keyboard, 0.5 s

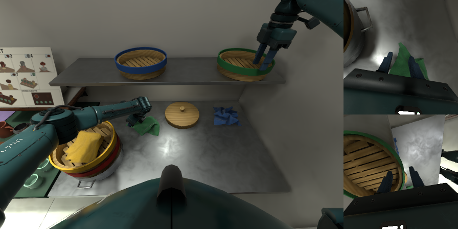R 338 214 478, 0 100 0, 1 0 -100, 45. L -225 553 478, -48 84 25, 46 -1 89, 43. Base. Head 0 46. Camera 612, 0 72 70, 100 0 0

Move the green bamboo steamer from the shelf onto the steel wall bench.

R> a1 f5
